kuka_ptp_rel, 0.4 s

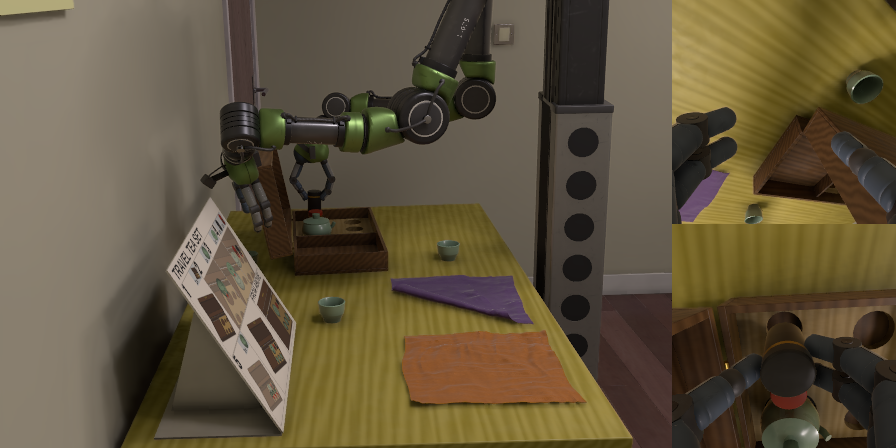R joints 1 -6 99 9 -54 166, 495 -212 97, -1 0 -100, -98 -19 1, 28, tips 0 -22 144, 12 23 146, -12 23 146. L joints 19 18 78 52 -95 113, 561 257 171, -13 -28 -95, 52 -83 18, 68, tips 0 43 145, 12 -42 147, -12 -41 146. Torso joints 774. Base. Camera 236 1889 619, 9 -96 -27, -100 -9 -3

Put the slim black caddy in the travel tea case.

R: PTP_REL {A1 -0.05, A2 0.40, A3 -3.19, A4 0.31, A5 2.75, A6 -0.52}
R: GRIP(12.9)
L: GRIP(67.3)
